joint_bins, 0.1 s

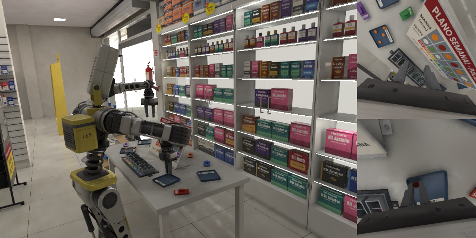R joints 72 73 -96 135 -111 78 -110, 288 -256 34, 0 0 -100, -9 -100 0, 14. L joints 116 27 -99 88 -67 94 -100, 460 99 283, 0 0 -100, 35 -94 0, 40. Torso joints 474. Base. Camera -534 -1210 589, 68 71 -20, 71 -70 -5

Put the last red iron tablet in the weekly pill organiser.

140 115 129 131 138 136 143 28 128 128 128 128 128 128 128 93 128 128 128 128
